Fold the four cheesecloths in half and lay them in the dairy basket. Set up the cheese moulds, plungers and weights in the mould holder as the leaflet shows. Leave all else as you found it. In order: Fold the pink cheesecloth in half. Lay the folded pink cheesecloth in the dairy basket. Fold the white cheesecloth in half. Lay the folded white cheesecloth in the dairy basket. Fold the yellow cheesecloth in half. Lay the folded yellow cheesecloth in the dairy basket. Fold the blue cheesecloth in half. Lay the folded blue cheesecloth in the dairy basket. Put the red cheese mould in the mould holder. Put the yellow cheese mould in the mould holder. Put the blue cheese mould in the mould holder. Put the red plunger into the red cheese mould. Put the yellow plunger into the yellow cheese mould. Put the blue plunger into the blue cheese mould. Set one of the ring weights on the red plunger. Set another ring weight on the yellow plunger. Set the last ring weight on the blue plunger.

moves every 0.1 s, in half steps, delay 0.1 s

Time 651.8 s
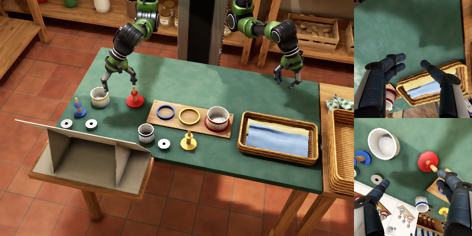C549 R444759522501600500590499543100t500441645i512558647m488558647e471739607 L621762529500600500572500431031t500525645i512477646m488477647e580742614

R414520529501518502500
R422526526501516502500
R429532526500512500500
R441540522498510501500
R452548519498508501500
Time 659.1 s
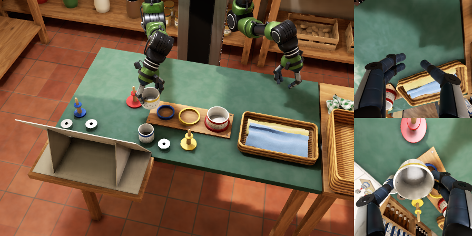C549 R480759506500600500568500573068t500458645i512543647m488543647e480736598 L621762529500600500572500431031t500525645i512477646m488477647e580742614

R589512495500480500500
R585512496500482500500
R580512497499484498500
R577512499499486498500
R574512499499486498500
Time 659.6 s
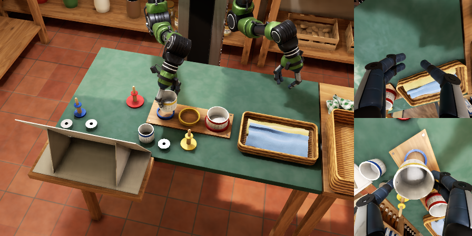C549 R497762505499600500558500582068t500458645i512543647m488543647e485735597 L621762529500600500572500431031t500525645i512477646m488477647e580742614

R570512500499488498500
R564514499500488500500
R558514501500490500500
R553516500500492500500
R546518501499494498500
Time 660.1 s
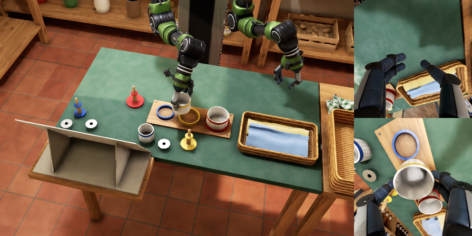C549 R511765504499600500551500586068t500458645i512543647m488543647e490734596 L621762529500600500572500431031t500525645i512477646m488477647e580742614

R538524501499494498500
R528526501
R517530502
R508528501
R502528503
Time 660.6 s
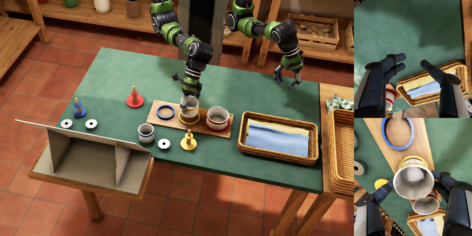C549 R519770504500600500548500588068t500458645i512543647m488543647e492733596 L621762529500600500572500431031t500525645i512477646m488477647e580742614

R501522502
hold
hold
R498502501
hold
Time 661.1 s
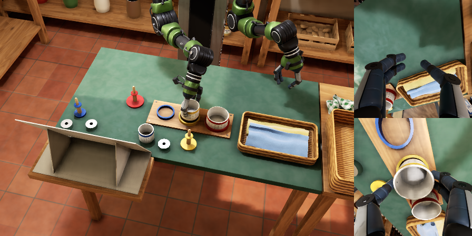C549 R519774504500600500548500588068t500458645i512543647m488543647e492734597 L621762529500600500572500431031t500525645i512477646m488477647e580742614

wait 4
R498498504
hold
hold
R497498502
hold
hold
R498500501
R498502501
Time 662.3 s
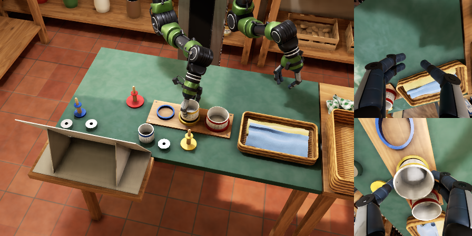C549 R519774504500600500548500588068t500458645i512543647m488543647e491734597 L621762529500600500572500431031t500525645i512477646m488477647e580742614

R497504500
R497506500
R497508500
R498510501
R500512503
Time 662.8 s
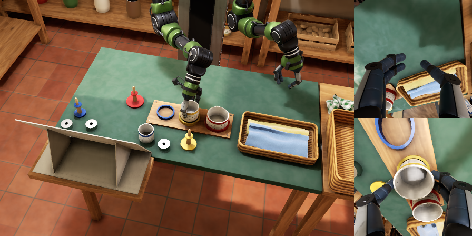C549 R519775503500600500548500588068t500458645i512543647m488543647e491734597 L621762529500600500572500431031t500525645i512477646m488477647e580742614

R500512503
R500512503
R500510503
R498510501
R498510501
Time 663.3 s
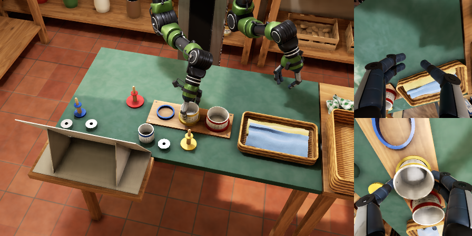C549 R519778503500600500548500588068t500458645i512543647m488543647e491734597 L621762529500600500572500431031t500525645i512477646m488477647e580742614

hold
hold
R498500504
hold
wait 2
Rt500510499i500491499m500491499
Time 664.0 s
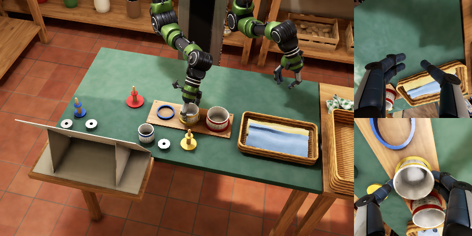C549 R519779504500600500548500588069t500457645i512543646m488543647e491734597 L621762529500600500572500431031t500525645i512477646m488477647e580742614

Rt500503500i500497500m500497500
Rt500499500i500501500m500501500
Rt500498500i500502500m500502500
Rt500497500i500503500m500503500
Rt500496500i500504500m500504500
Rt500492500i500507500m500507500
Rt500494500i500505500m500505500
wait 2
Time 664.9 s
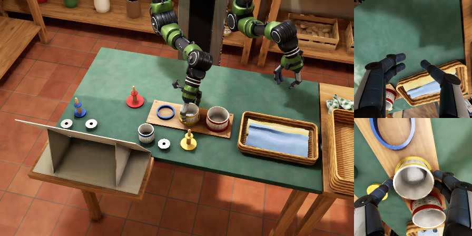C549 R519779504500600500548500588083t500450645i512550647m488550647e491734597 L621762529500600500572500431031t500525645i512477646m488477647e580742614

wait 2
R500490503
R500478503
R500466503
R497458502
R489454498500502500500
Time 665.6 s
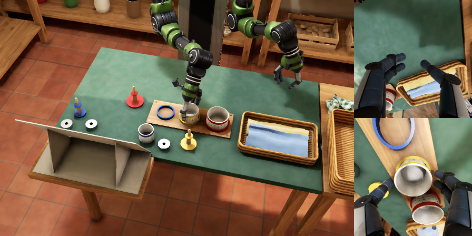C549 R519776504500600500547500588086t500448645i512551647m488551647e491734597 L621762529500600500572500431031t500525645i512477646m488477647e580742614

R480454493
R465458484500506500500
R452468476500508500500
R439474469500512500500
R429480463500514500500
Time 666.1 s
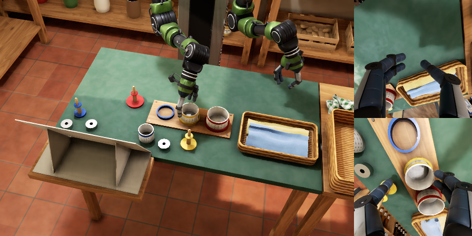C549 R513769501500600500550500586086t500448645i512551647m488551647e491733595 L621762529500600500572500431031t500525645i512477646m488477647e580742614

R421484459500516500500
R417488457500516500500
R412494456500516500500
R411498455500514500500
R413502455498514501500
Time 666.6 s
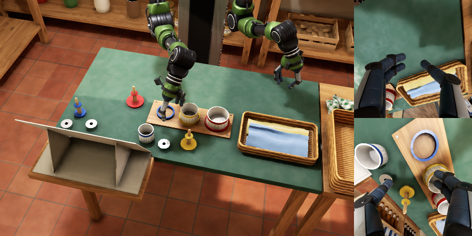C549 R500766493500600500558500581086t500448645i512551647m488551647e487731589 L621762529500600500572500431031t500525645i512477646m488477647e580742614

R417506457498512501500
R423510461498512501500
R427514463500512500500
R432516466500510500500
R439520469500508500500
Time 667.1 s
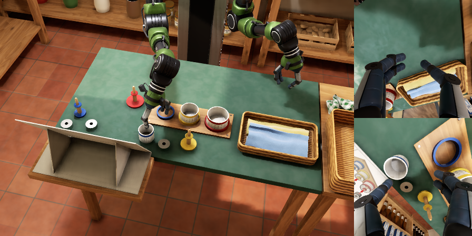C549 R483768484500600500566500575086t500448645i512551647m488551647e483728582 L621762529500600500572500431031t500525645i512477646m488477647e580742614

R452526476498506501500
R464534482498506501500
R477540490
R486542495
R493540500
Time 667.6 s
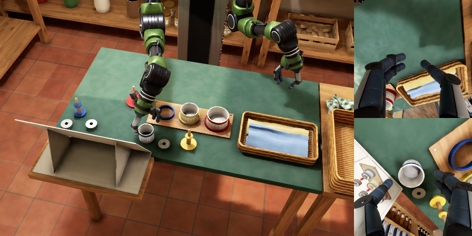C549 R475774479500600501569500573086t500448645i512551647m488551647e480725578 L621762529500600500572500431031t500525645i512477646m488477647e580742614

R497536502
R500530503
R500524503
hold
R500508503
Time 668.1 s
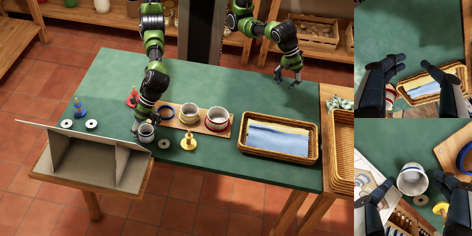C549 R474781479500600500569500573086t500448645i512551647m488551647e480725578 L621762529500600500572500431031t500525645i512477646m488477647e580742614

hold
hold
hold
Rt500505500i500496500m500496500
Rt500506500i500495500m500495500
Rt500506500i500495500m500495500
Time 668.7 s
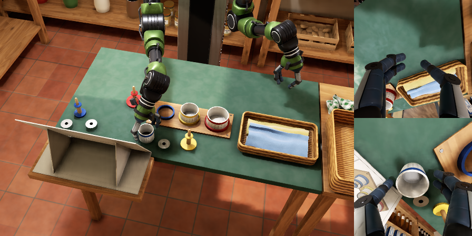C549 R474782479500600500569500573082t500450645i512549647m488549647e480725578 L621762529500600500572500431031t500525645i512477646m488477647e580742614

Rt500506500i500495500m500495500
Rt500506500i500495500m500495500
Rt500506500i500495500m500495500
Rt500505500i500495500m500495500
Rt500505500i500495500m500495500
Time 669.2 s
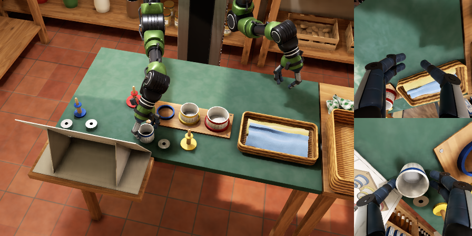C549 R474782479500600500569500573066t500459645i512542647m488542647e480725578 L621762529500600500572500431031t500525645i512477646m488477647e580742614

Rt500505500i500495500m500495500
Rt500505500i500495500m500495500
Rt500505500i500495500m500495500
Rt500499500i500499500m500500499
Rt500505500i500497500m500497500
Rt500510498i500493499m500493499
Rt500515497i500490498m500489499
Rt500513497
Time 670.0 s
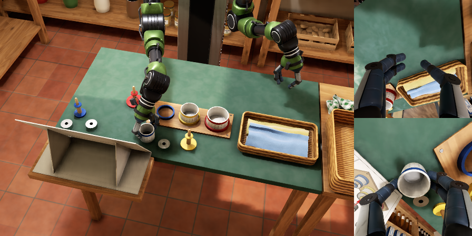C549 R474782479500600500569500573055t500465645i512537647m488537646e480725578 L621762529500600500572500431031t500525645i512477646m488477647e580742614

Rt500513497i500488498m500488498
hold
Rt500513498
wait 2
R500488503
R500478503
R500466503500498500500
R502460506
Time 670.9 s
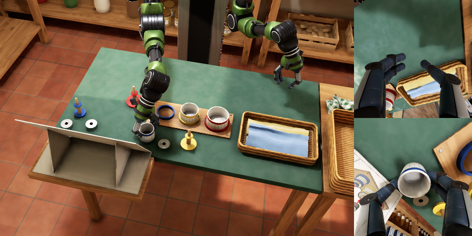C549 R474781479500600500569500573054t500465645i512536646m488537646e480725578 L621762529500600500572500431031t500525645i512477646m488477647e580742614

R506454511500496500500
R509454518500494500500
R514458529500492500500
R521464542500490500500
R530470553500490500500
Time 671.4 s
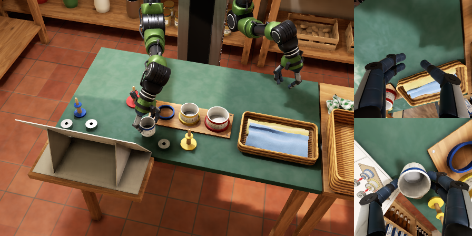C549 R475774481500600500567500574054t500465645i512536646m488537646e480727580 L621762529500600500572500431031t500525645i512477646m488477647e580742614

R536476561500490500500
R538482564502488499500
R539488565502488499500
R537494565502488499500
R537498562500488500500
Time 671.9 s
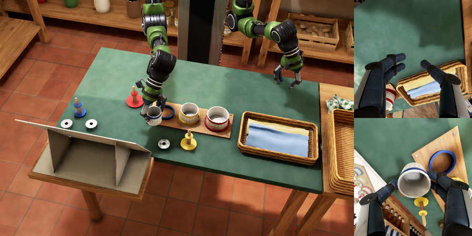C549 R482768492500600500561500579054t500465645i512536646m488537646e481732589 L621762529500600500572500431031t500525645i512477646m488477647e580742614

R533500558500488500500
R533502553500488500500
R529504548500488500500
R525506546502490499500
R523506540502492499500
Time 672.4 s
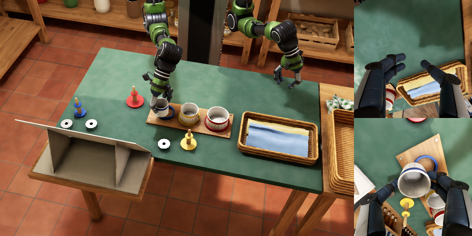C549 R489769503500600500554500584054t500465645i512536646m488537646e482736599 L621762529500600500572500431031t500525645i512477646m488477647e580742614

R521510537502494499500
R516514528
R511522522
R505522514
R502522509
